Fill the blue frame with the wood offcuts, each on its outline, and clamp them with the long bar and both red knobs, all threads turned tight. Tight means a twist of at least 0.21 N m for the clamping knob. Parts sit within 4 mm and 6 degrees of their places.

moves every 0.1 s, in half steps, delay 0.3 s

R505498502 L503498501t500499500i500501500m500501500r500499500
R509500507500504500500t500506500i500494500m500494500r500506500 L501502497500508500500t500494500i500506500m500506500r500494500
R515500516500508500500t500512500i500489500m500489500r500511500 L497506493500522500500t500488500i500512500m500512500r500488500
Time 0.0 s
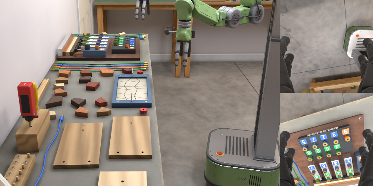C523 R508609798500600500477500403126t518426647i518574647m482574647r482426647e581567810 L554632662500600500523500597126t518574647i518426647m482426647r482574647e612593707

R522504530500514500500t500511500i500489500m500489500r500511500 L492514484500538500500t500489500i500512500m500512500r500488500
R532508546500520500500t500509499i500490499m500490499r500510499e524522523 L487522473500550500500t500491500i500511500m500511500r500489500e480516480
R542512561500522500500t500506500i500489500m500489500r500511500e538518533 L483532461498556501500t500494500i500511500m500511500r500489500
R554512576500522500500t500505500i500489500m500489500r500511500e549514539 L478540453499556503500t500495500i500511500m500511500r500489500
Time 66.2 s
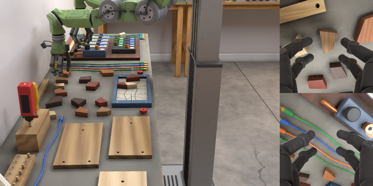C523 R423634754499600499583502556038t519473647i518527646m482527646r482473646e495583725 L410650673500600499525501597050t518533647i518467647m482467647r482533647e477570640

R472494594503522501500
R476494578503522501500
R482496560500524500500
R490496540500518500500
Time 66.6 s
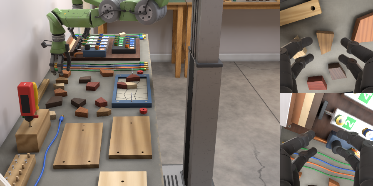C523 R416634777500600500591500540038t519473647i518527646m482527646r482473646e483577738 L410650673500600500526500597050t518533647i518467647m482467647r482533647e478571640

R493496522503512501500
R498496507
hold
hold
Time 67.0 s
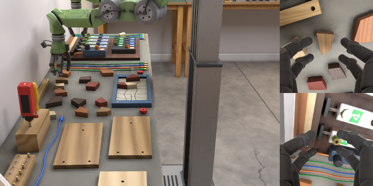C523 R413634787500600499596500527038t519473647i518527646m482527646r482473646e478573745 L410650673500600500526500597050t518533647i518467647m482467647r482533647e478571639

hold
R502498499
hold
L503498497
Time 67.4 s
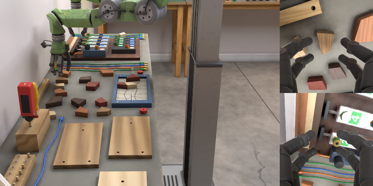C523 R413633787500600500596500527038t519473647i518527646m482527646r482473646e478573745 L410650673500600500526500597050t518533647i518467647m482467647r482533647e478571639

L502498495
hold
hold
hold
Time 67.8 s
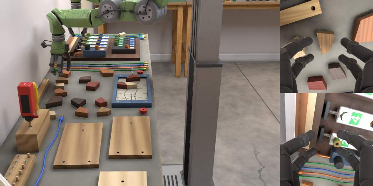C523 R413634788500600500596500527038t519473647i518527646m482527646r482473646e478573745 L410650673500600500526500597050t518533647i518467647m482467647r482533647e478571639

Re496496501 L503512497e496512501
L503526497
L505534496
L504534499
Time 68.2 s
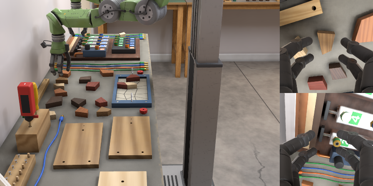C523 R413633788500600500596500527038t519473647i518527646m482527646r482473646e478573745 L410652673500600500526500597050t518533647i518467647m482467647r482533647e478572639

L504530499
L501518497
L503508497
L504502499
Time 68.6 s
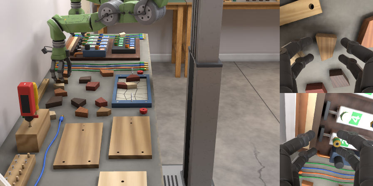C523 R413634787500600500596500527038t519473647i518527646m482527646r482473646e478573745 L410659673500600500526500597050t518533647i518467647m482467647r482533647e477574640

hold
hold
Lt500497500i500503500m500503500r500497500
Lt500492500i500508500m500508500r500492500
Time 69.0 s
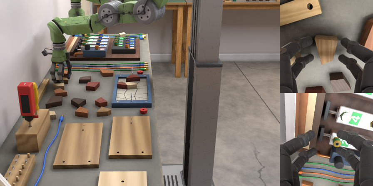C523 R413634787500600500596500527038t519473647i518527646m482527646r482473646e478573745 L410660673500600500526500597050t518533647i518467647m482467647r482533647e477575640

Lt500488500i500512500m500512500r500488500
L503498497t500488500i500512500m500512500r500488500
Lt500499499i500502499m500502499r500498499
Lt500496498i500508497m500503498r500497498
Li500509497m500503498r500497498
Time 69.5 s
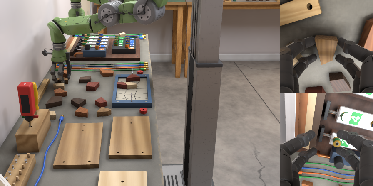C523 R413634788500600500596500527038t519473647i518527646m482527646r482473646e478573745 L410660673500600500526500597035t518525647i518473648m482477647r482523647e477575640

L502490499t500492498i500511497m500506498r500494498
L502480499i500510498r500495499e502500499
L504470499m500504499e506504498
L505462496500504500500e506500498
